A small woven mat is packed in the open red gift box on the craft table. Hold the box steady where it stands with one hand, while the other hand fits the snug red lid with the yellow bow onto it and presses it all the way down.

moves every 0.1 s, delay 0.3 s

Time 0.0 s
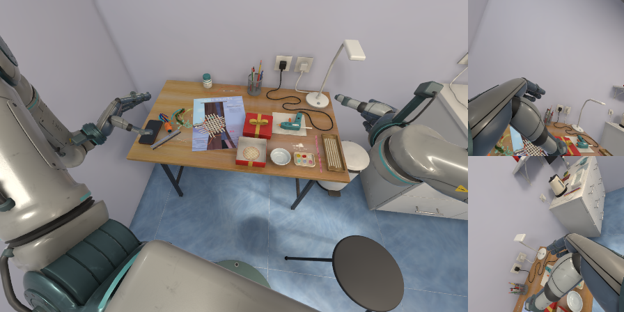C555 R572574345467525591590535524093t515490622i521603619m504605623r487605619l472601598e612534228 L433599362591533525508547412093t515510622i521397619m504395623r487394619l472398598e421523307

hold
Lm500501500
Li498500500m500515501r500508502l500502501
Li496500500m500539494r500536501l501519507
Li495500500m501558477r501558485l504543503
Lm502552466r503561465l509561482
Lm502531470r504540462l509549468
Li499500500m501511483r503517471
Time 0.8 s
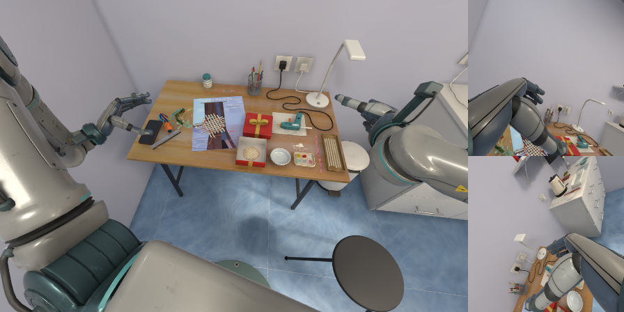C555 R572574345467525591591535524093t515490622i521603619m504605623r487605619l472601598e612534228 L433599362591533525508547412080t515510622i518397619m504433618r487428621l473418605e421523307

Lm501503493r501503489l503508483
Lr500501495l502502494
Rm500499500 Lr500501497
Ri498500500m500485501r500493502l500498501 Ll501500499
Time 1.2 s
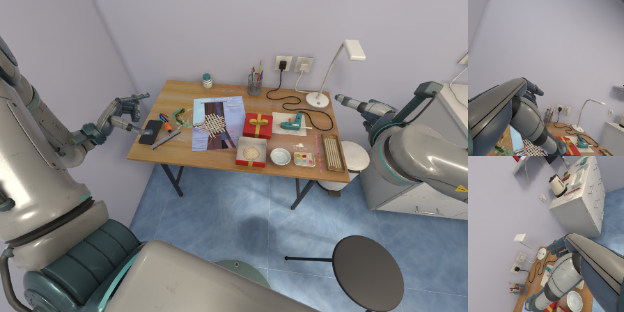C555 R572574345467525591591535524093t515490622i521603619m504605623r487605619l472601598e612534228 L433599362591533525508547412065t515510622i516397619m506463588r491468581l481467574e421523307

Ri496500500m500461494r500464501l501481507
Ri495500500m501442477r501442485l504457503
Rm502448466r503438464l509439482
Rm502469470r504460461l509451468
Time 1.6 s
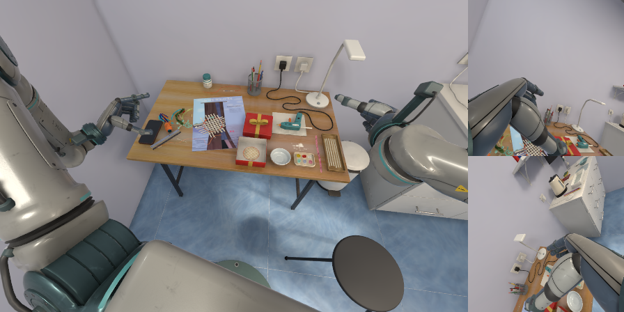C555 R572574345467525591591535524086t515490622i519603619m504579622r487584623l472591603e612534228 L433599362591533525508547412065t515510622i516397619m507464587r491468579l482468571e421523307

Ri499500500r503483471
Rm501497493r501496487l503492483
Rl502498494
R500502500r500500498 L500502500
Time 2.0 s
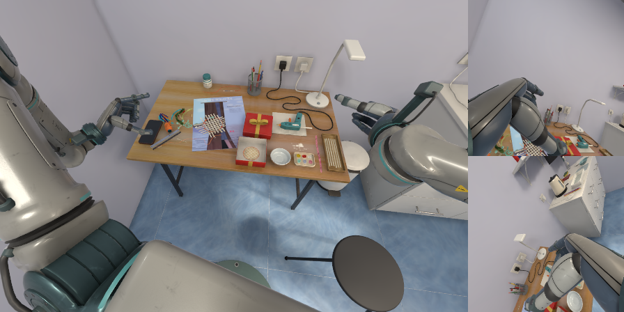C555 R572574345467525591591535524065t515490622i516603619m506537589r491532584l480535578e612534228 L433599362591533525508547412065t515510622i516397619m507464587r491469579l482468571e421523307

R500509500l501500498e500509500 L500509500e500509500
R500517500l501500499e500518500 L500517500e501517500
R500523500e500522500 L500523500e499522500
R500525501e500521501 L500525501e497523501
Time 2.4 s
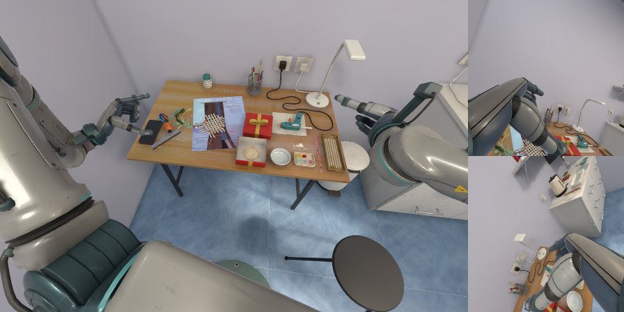C555 R572574345467525591591535524065t515490622i516603619m506537587r491532579l481532572e612534228 L433599362591533525508547412065t515510622i516397619m507464587r491469579l482468571e421523307

R500525500e500521501 L500524500e498523501
R500521500e500521500 L500521500e500521500
R500520500e500521500 L500521500e501521500
R500521500e500522500 L500521500e500521500
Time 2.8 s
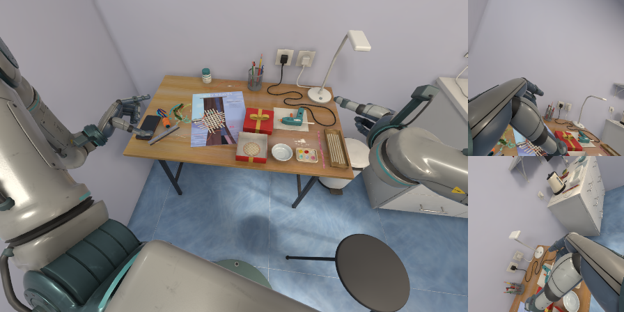C555 R572576345467525591591535524065t515490622i516603619m506537587r491532579l482532571e612533228 L433601362591533525508547412065t515510622i516397619m507464587r491469579l482468571e420523307

R500519500e500521499 L500519500e501519499
R500512500e500517498 L500512500e504514498
hold
hold
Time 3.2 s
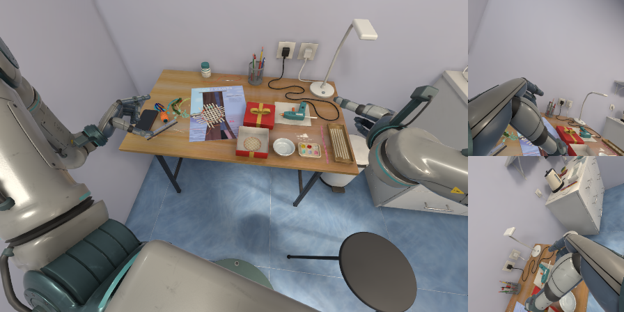C555 R572575345467525591591535524065t515490622i516603619m506537587r491532579l482532571e612533228 L433600362591533525508547412065t515510622i516397619m507464587r491469579l482468571e420522307

hold
hold
hold
R495507501499499498500t500509500i500493502 L510503506499500502500t500491500i500507502
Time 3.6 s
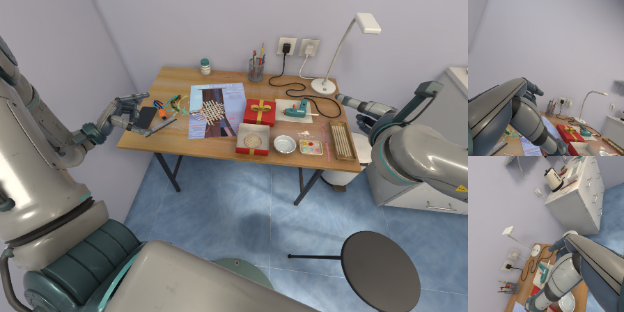C555 R572574345467525591591535524065t515490622i516603619m506537587r491532579l482532571e612534228 L433599362591533525508547412065t515510622i516397619m507464587r491469579l482468571e421523307

R490515502497497496500t500512500i499489503 L522506512497500503500t500488500i499511503
R486523504496496495500t500512500 L533509519495500504500t500488500
R483527505495495494500t500511500i500491502 L540511524494500506500t500489500i500508502
R481528505495495493500t500512500i500489502 L543512525493500507500t500488500i500511502
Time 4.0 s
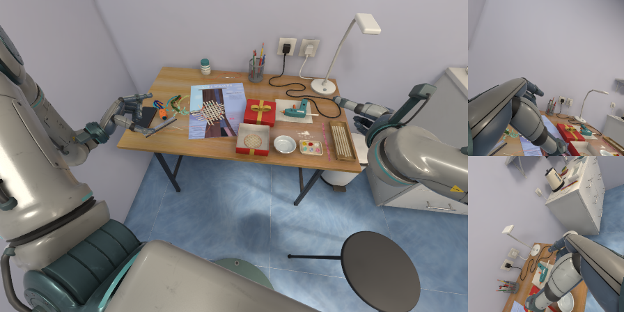C555 R570577346466528590591533525055t515497622i515598620m506537587r491532579l482532571e611533230 L438600365590535524506545411055t515503622i515402620m507464587r491469579l482468571e425522309

R480528504495495493500t500510500i500489501 L543512524493500507500t500490500i500511501
R481529504494495493500t500507500i500488501 L543512524494500507500t500493500i500512501
R481529504494495493500t500505500i500487500 L543512525494499507500t500495500i500513500
R481529505495495493500t500504500i500490500 L543513526493499507500t500496500i500505500
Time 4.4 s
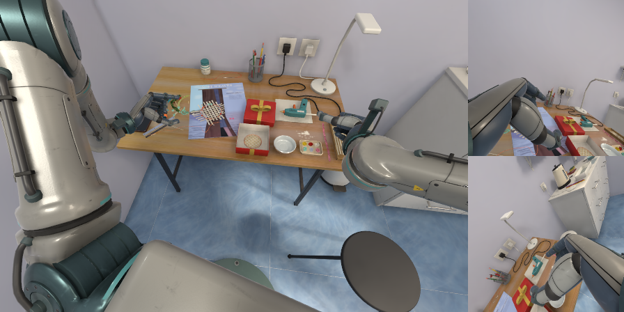C555 R562590347462538585592526529035t515511622i515585623m506536587r491532579l482532571e606531241 L456606375587546520502537407035t515489622i515415623m507464587r491469579l482468571e443522315

R480529505495495492500t500505500 L543513526494500507500t500495500i500503500
R481529504494495493500t500507500 L542512526494500507500t500494500i500503500
R481528504494495493500t500504500 L541512526494499507500t500503500i500503500
R481529505495494493500t500500499i500494499m500499499r500499498l501500499 L543513526494499507500t500498499i500509499m500501498r500501497l501500498
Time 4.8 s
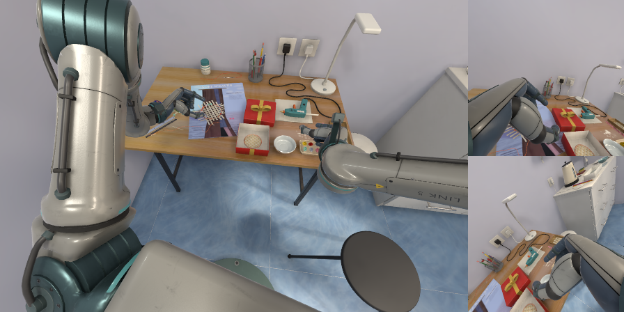C555 R552605349461550577592517535022t515517622i515572623m507536587r491532579l482532571e599530254 L476612388581557514498527404023t515483622i515425623m507464587r491469579l482468571e461525317

R482530506495494493500t500503500i500499500m499500500r500500499l501500500 L543514527494499507500t500496500i500501500m499500500r500500499l501500500
R482531505494495493500t500504499i500497500r500500499e482511525 L541515528494500507500t500495500l500500501
R483530505494495493500t501509498i501495499m500499497r500499497l501500498e483512523 L540515528494500507500t500499500l500500501
R483530506495495492500t500502500i500502500m501500500r500499500l500500501 L540516528494499507500t500496499i500504500m500500499r500500499
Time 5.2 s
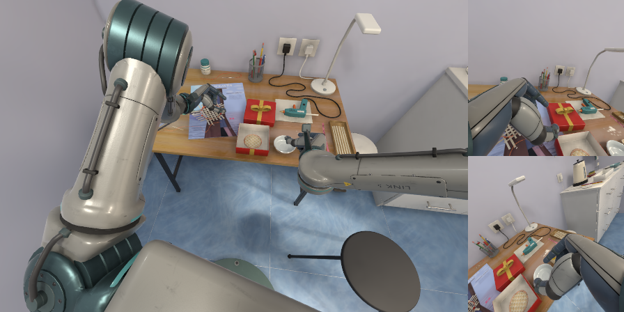C555 R544618352461561569590510542016t515521622i515569623m506536586r491532578l482532570e591532266 L495619399575566508496517401017t515480622i515431623m506464586r491469578l482468570e475530317

R484530506495495492500m500500501l500500501 L538517528494499507500t500499500i500499500m501500500r500500499
R485532506494495493500r500500501 L537520530494500507500
R487532506494495493500 L535521531494500506500m500500501
R490529506496496494500 L529521528495499505500
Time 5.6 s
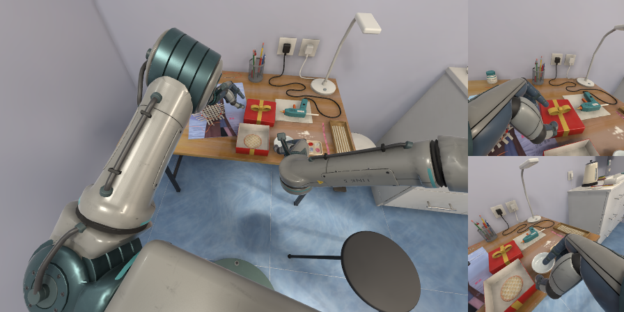C555 R538630354463569562588504547012t515525621i515569623m506536586r491531578l482532570e583537277 L510626409569573502495508400014t515477622i515431623m506464586r491468578l482468570e482540319

R493525506497497496500 L521519524497499505500
R496519504 L513516519
R498513503 L507512514
L502506508
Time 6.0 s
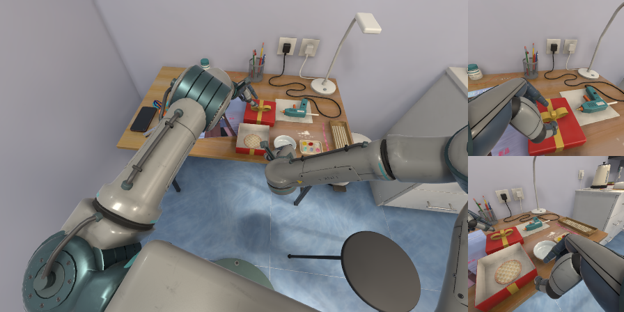C555 R533643356466576555585500552014t515524622i515570623m506536587r491531578l482532571e575544284 L523635420563578496495499400016t515478622i515428623m506464587r491468578l482468570e484557323

R500501500
L499499501
hold
R500502500t500504500i500497500
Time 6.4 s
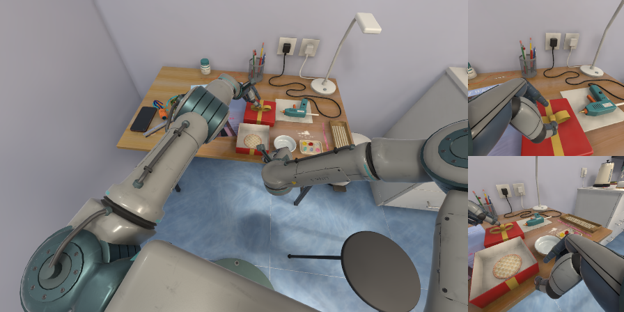C555 R532646357466577555585500553014t515524622i515570623m506536587r491531578l482532571e574547285 L525639424562578496495499400016t515478622i515428623m506464587r491468578l482468570e482565325

R501507502 L502504501
R502513503 L504508501
R502518505t500505499i500497500m500500499r500500499l501500499 L504512501
R500520508t499500500i499500500l501501500 L504513501
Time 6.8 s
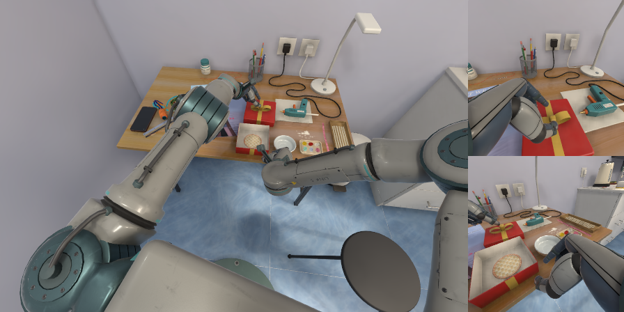C555 R533648357466576555585500553010t515527622i515568623m506536587r491531578l482532571e574548286 L526640425562578497495500400016t515478622i515428623m506464587r491468578l482468570e482565325

R499515511t500504499i500496500 L502514501
R499509512t500499500i500501500 L501512501t500494500i500507499
R498504510l500500501 L500509500
R498502507i500502500 L501506500
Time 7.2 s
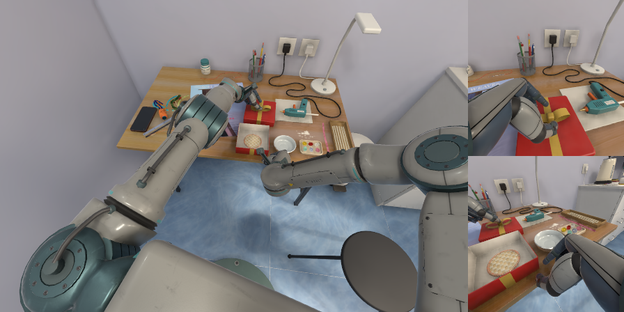C555 R533655360466577555585500553007t515529622i515567623m506536586r492531578l482532570e572555288 L527645425562578497495500400016t515478622i515428623m506464587r491468578l482468570e481571325

L501503500t500499499i500500501
Rt499498501 Lt500495498i500503499m500501498r500501497l501500499
Rt499499500 Lt500498500i500501500m501500500r500500499l500500501
Rt499504499i500496499m500499499r500500498l501500499 Lt500496500m500500499l501500500
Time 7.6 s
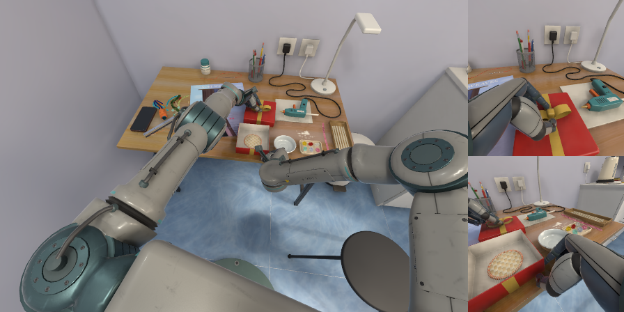C555 R532656364466576555585500553007t516529621i515567623m506536586r492531578l482532571e571557289 L527648425562578497495500400008t515472622i515434623m506464587r491468578l482468570e480574326

Rt500509498i501491499m501498496r500499496l501499496 Lt500499501i500498501m500499501r500500501l500499501
Rt500511497i501490498l502499496 Lt500497500i500500501
Rm501498496r500499496l502499496 Lt500496501i500502500
Rt499491502i499507501m500502503r500501503l500501502 Lt500496500i501504499
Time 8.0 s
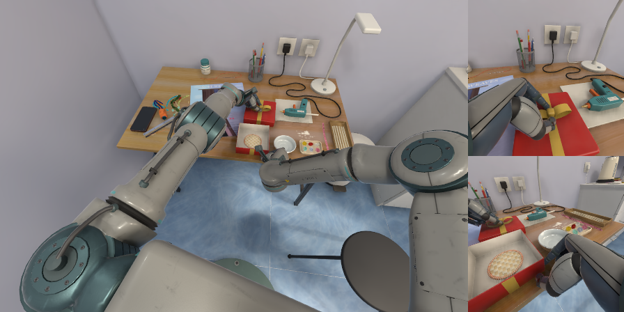C555 R532656364466577555585500553000t516534620i516561622m506535584r492531576l482532568e572557289 L527648425562578497495500400004t515469622i515435623m506464586r491469578l482468570e480574326

Rt499489503i499508502r500501503l499502504 Lt500496500i501505499
Ri499509502m499502504 Lt500500499i499500500r500500499
Rl500501502 Lt500495498i500504499m500501499r500500498l501500499
Rt499496501 Lt501490496i501509498m500502496r500501496l501501497
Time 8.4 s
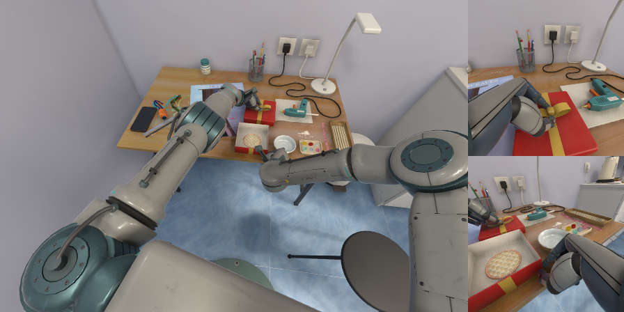C555 R532656364466576555585500553005t516531621i515565623m507536586r492531577l482532569e571557289 L527648425562578497495500400001t515466622i516437622m506463587r491469579l482467570e480574326

Lt501488496i502512497r500501496l502501496
Rt498496501l500500501 Lm500502496r500501496l502501496
Lm500502496r500501496l502500496
Lm500502496r500501496l501501496
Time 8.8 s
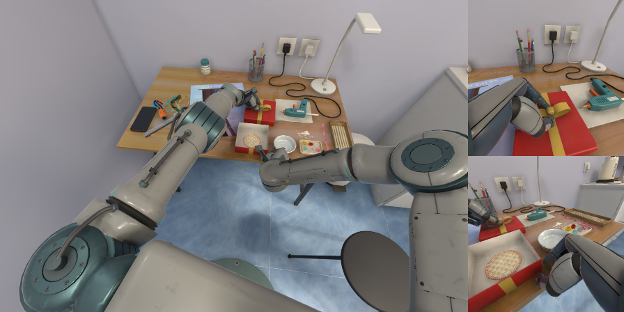C555 R532656364466576555585500553008t516529622i515567623m506536586r492531578l482533570e571557289 L527648425562578497495500400000t515464621i516438622m506465584r491469575l483468567e480574326

Lm500501496r500501496l501501496
Lm500501496r500501496l500501496
Rt497497501 Lm501501496r500501496l501500496
Lm501501496r500501496
L500499500m500501496r500501496l500500498
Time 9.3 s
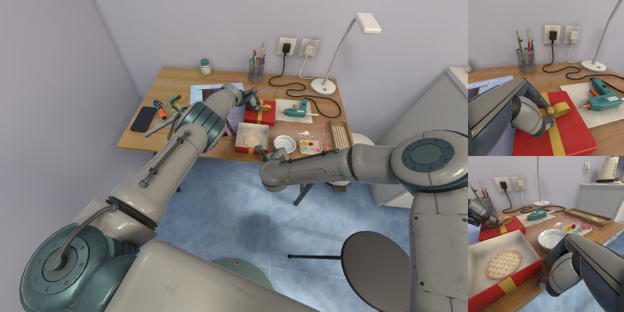C555 R532656364466576555585500553009t516528622i515567623m506536586r492531578l482533570e572557289 L527648425562578497495500400000t515464621i516438622m507467577r492471570l483470560e480574326

R499501501 L500493500m500501496r500500496l500500498
R498501502t497497500 L499484497
R497501502t497497500 L497473490500499500500m500500497r500500497
R497502502 L494467480
L492470470
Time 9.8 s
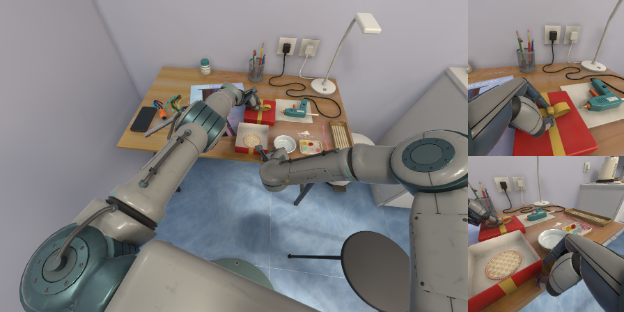C555 R532656364466576555585500553009t515528622i515567623m506536586r492531578l482533570e571557289 L527646425562578497495500400000t515464621i516438622m507468573r492472566l483469557e482570325

R498502502 L489477463501500500500e503445483
R497502502 L488486459e491449486
R497502502 L489493457500500500500e493459485
R498502502 L489498456500500500500e494467485
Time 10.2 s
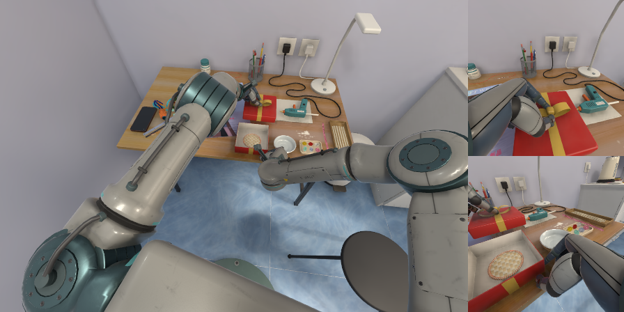C555 R531656365466576555585500553009t515528622i515567623m506536586r492531578l482533570e570557289 L523632413563578499497501400000t515464621i516438622m507468571r492472565l483469556e486546319

R498502502 L488502457e491473488
L490505462e491481492
L491508469e497488493
L494508478e499494496
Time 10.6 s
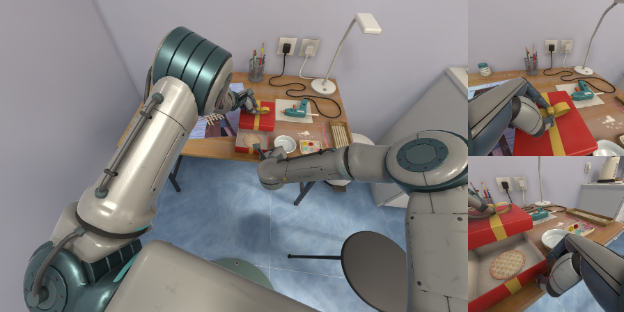C555 R531656365466576555585500553009t515527622i515567623m506536586r492531578l482533570e570557290 L519630396563578500498502400000t515464621i516438622m507468571r492472565l483469556e483531313

L496507486e497497500
Rt499498501 L498504494e496499501
Le497499501
L500500500
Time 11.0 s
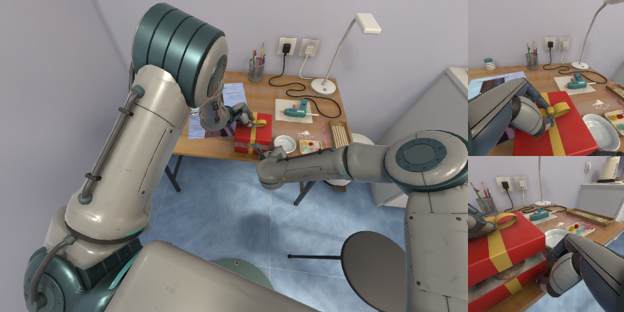C555 R530656366466576555585500553009t514527622i515567623m506536586r492531578l482533570e570557290 L516633384563578500497502400000t515464621i516438622m507468571r492472565l483469556e483528311

hold
hold
hold
L500504502499501499500
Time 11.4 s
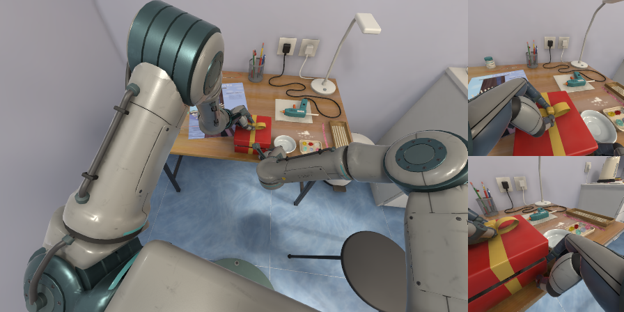C555 R530656366466576555585500553009t515528622i515567623m506536586r492531578l482533570e570557290 L515633383563578499497501400000t515464621i516438622m507468571r492472565l483469556e482527311

R499502502 L499508503499502498500
L499508502t502490497m500499499r500499498
Rt499499501 L499507501
L500506500
L500506500
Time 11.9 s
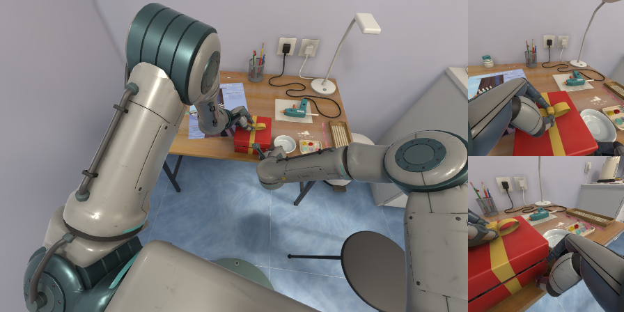C555 R530656366466576555585500553009t515527622i515567623m506536586r492531578l482533570e570557290 L515636383564577498495501400000t515464622i516438622m507468571r492472565l483469556e480529313

Rt498499500 L500506501
L500505501
L500505501
L500504500
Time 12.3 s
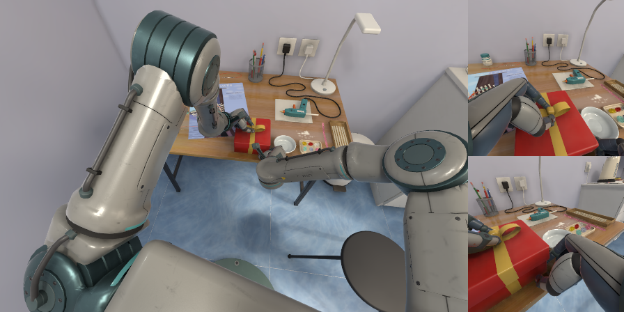C555 R530656366466576555585500553009t515528623i515567623m506536586r492531578l482533570e570557290 L515638383564577498495501400000t516464622i516438622m507467570r492471564l483469556e481531314

L500503500
Rt498499500
hold
hold
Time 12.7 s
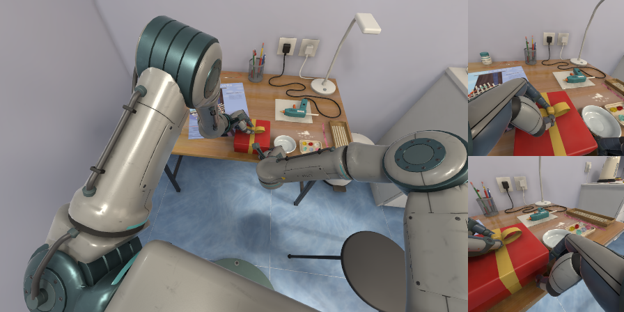C555 R530656366466576555585500553009t515528622i515567623m506536586r492531578l482533570e570557290 L515640383564577498495501400000t516464622i516438622m507467570r492471564l483469556e481532315

Rt499504499i500496499 L500503500
Rt500509498i501491499m500499498r500499497l501499498 L501506500
Rt501513496i502487497m501498496r500499496l502499496 L501508499
Rr500499496 L501508499
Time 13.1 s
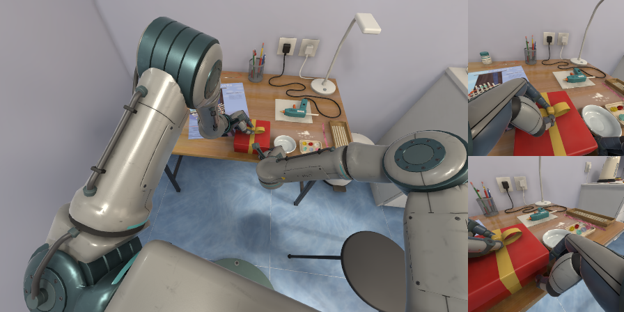C555 R530656366466576555585500553008t515528622i515566623m506536586r492531578l482532570e570558290 L515640383564577498495501400000t516464622i516438622m507467570r492471564l483469556e481533315

Rm500498496r500499496l502499496 L501508499
Rm500498496r500499496l501499496 L501509499
R500500502t500507498m500498496r500499496 L501508499
Rm500499496r500499496l501499496 L501507499
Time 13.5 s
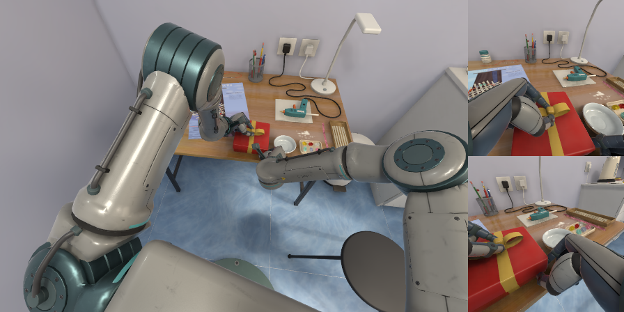C555 R530657366466577555585500553000t516534620i516561622m507534582r492530574l483531565e570558290 L515643383564577498496501400000t515463621i516437622m507467570r492471564l483469556e482535316

Rm500499496r500499496l501500496 L502507498t502493497
Rm500499496r500499496 L502508498
Rm500499496r500499496l501500498 L502507498499500500500
Rm500499496r500499496l500500498
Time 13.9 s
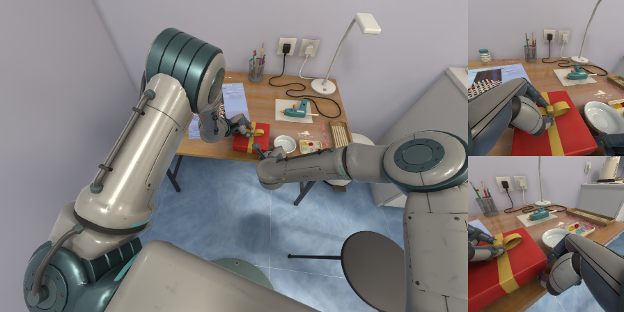C555 R530656366466576555585500553000t516534621i516561622m507533578r492529570l483530561e570558290 L515645384564577498496501400000t516463621i516436622m507467570r492471564l483469556e482537317

hold
Rm500500497r500500497l500501499
Rt500505499i501494499 Lt500495498i501509498
Rt500502500i500498500m500500501r500500501 L502503498t500498500i500503500r500500499
Rt500499500i500501500l500499501 L501501498t500501500i500499500r500500501
Rt500497500i500503500 L501499499t500503500i500497500r500500499
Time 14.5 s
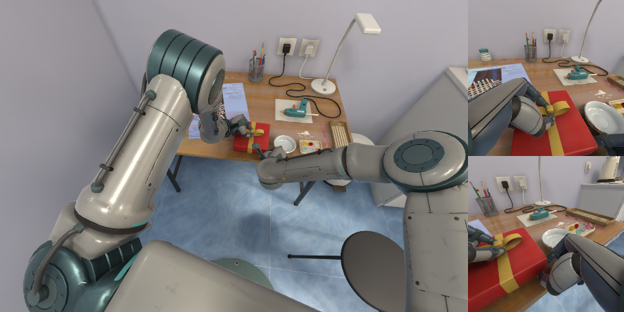C555 R530656366466576555585500553000t516534621i516561622m507532572r492528565l483531557e570558290 L515645384565576498496501400000t517463621i516437622m507467570r492471564l483469556e482537317

Rt500497500 L501498499t500506500i500496500r500500499
L501498499t500520501i500483500m500500506r500500505l500500502
R499500500 L500497500t499519501i500482500m500499506r499501508l499500508
R501499495t500498500 L500492501i500489500m500498508r499498512l499500507
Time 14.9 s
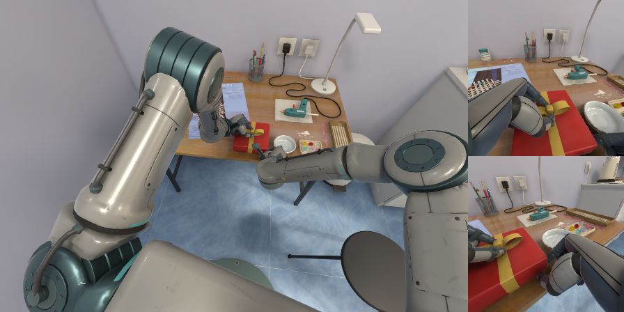C555 R530656366466576555585500553001t516532620i516564622m507532574r493528567l483530558e570558290 L515644383564577498496500400002t516467621i516432623m507467570r492471565l483469556e482536317

R504497489t500491500i500505500m500500502r500500501l500500501 L498485501t499506500i499500500m499497509l499499510
R511492480t500485501i500513501m500501503r500500503l501500504 L493473502m499497508l500498507e493480490
R516486474i499512501m500503509r499503507l500501507 L486464503m499498507l500498506
R519481474i499509501r499502506 L479461505m500499503
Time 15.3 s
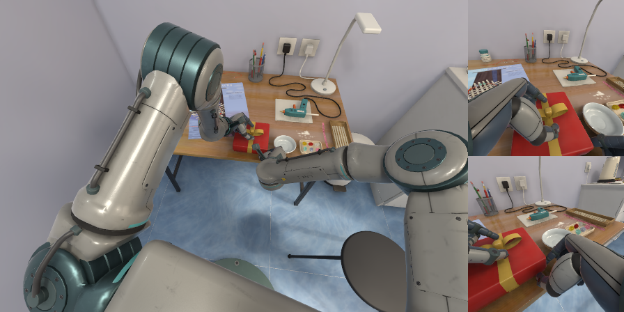C555 R531655362466577555585500553008t516527621i516567622m507531575r493528567l483530558e571556289 L515639383564577497496500400027t515484622i515419623m507465581r492470577l482469566e481533315

R520478479i499504500l499503506 L473465507m500500502
R519477485i500502500m500501503r500501503l499502506 L471472507m500500502
R518478490i500501500m499501503r500501503l500501505 L472478507l500500501
R516481493r500501503l500501504 L476483507
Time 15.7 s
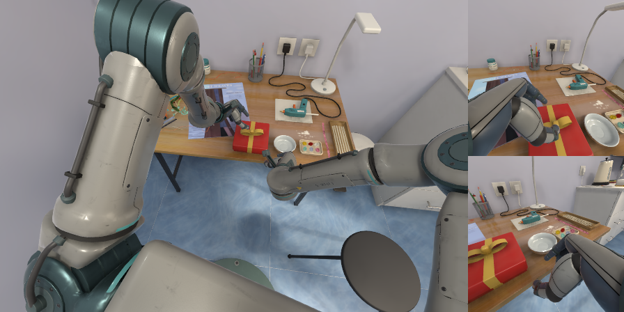C555 R539648353466576555585500553025t516516622i515579623m507534582r492530574l483531565e578546283 L507624385564577498496501400027t515485622i515420623m506464585r491469578l482468569e472522311

R512485496m500501503 L481488505e489494498
R506492498m500501502 L489493503
hold
hold
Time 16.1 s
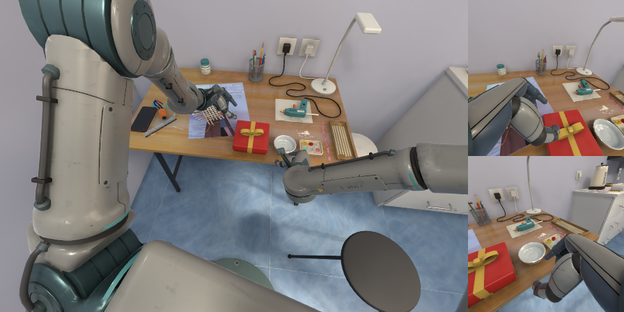C555 R546640349466577555585500553026t516516622i515580623m506535585r492531578l482532570e584539277 L496617388564577498496500400027t515485622i515420623m506464587r491469578l482468570e464517309

hold
R500500500
hold
hold
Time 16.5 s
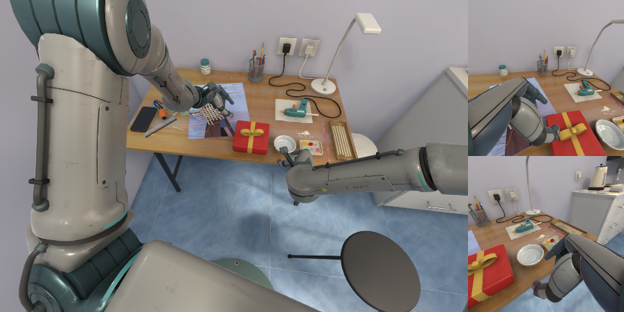C555 R546639349466577555585500552027t516516622i515580623m506536587r492531578l482533570e585538276 L495616388564577498496500400027t515485622i515420623m506464587r491469578l482468570e463517309

hold
hold
hold
hold
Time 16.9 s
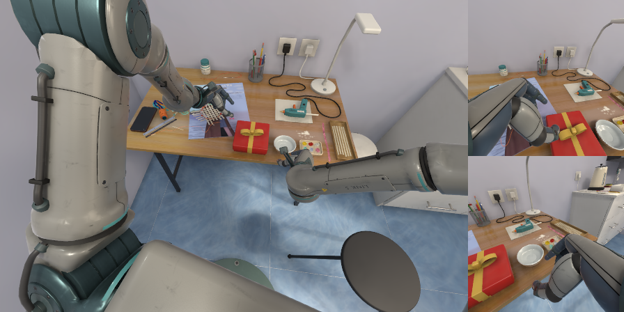C555 R546639349466577555585500552027t516516622i515580623m506536587r492531578l482533570e585538276 L495616388564577498496500400027t515485622i515420623m506464587r491469578l482468570e463517309

hold
hold
hold
hold
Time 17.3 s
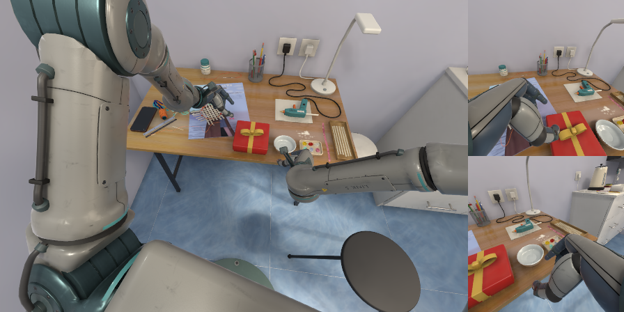C555 R546639349466577555585500552027t516516622i515580623m506536587r492531578l482533570e585538276 L495616388564577498496500400027t515485622i515420623m506464587r491469578l482468570e463517309

done
